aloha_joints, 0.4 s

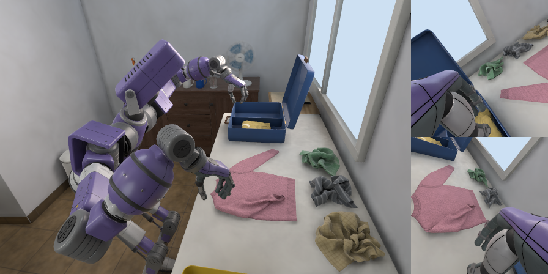R joints 106 68 -39 113 96 -93 4, 461 -261 223, -7 -5 -100, 76 64 -9, 31, tips 15 24 125, 21 70 125, 4 70 125, -12 70 121. L joints 66 98 -12 106 104 -67 7, 464 409 238, 5 -10 -99, -98 17 -7, 21, tips 15 -28 124, 21 -64 126, 4 -65 126, -13 -65 122. Torso joints 331. Base. Camera 589 -750 690, -23 84 -49, 97 22 -7
[1.151, 1.717, -0.203, 1.850, 1.813, -1.176, 0.117, 0.22, 0.015, -0.028, 0.124, 0.021, -0.064, 0.126, 0.004, -0.065, 0.126, -0.013, -0.065, 0.122, 1.856, 1.181, -0.689, 1.966, 1.680, -1.621, 0.071, 0.32, 0.015, 0.024, 0.125, 0.021, 0.070, 0.125, 0.004, 0.070, 0.125, -0.012, 0.070, 0.121, 0.331, 0.000, 0.000, 0.000]

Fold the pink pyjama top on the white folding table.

[1.399, 1.346, -0.392, 1.710, 1.640, -1.333, -0.089, 0.22, 0.015, -0.029, 0.124, 0.021, -0.065, 0.125, 0.004, -0.065, 0.126, -0.013, -0.066, 0.122, 1.854, 1.182, -0.689, 1.966, 1.679, -1.620, 0.070, 0.33, 0.015, 0.024, 0.124, 0.021, 0.070, 0.125, 0.004, 0.070, 0.125, -0.012, 0.069, 0.121, 0.332, 0.000, 0.000, 0.000]
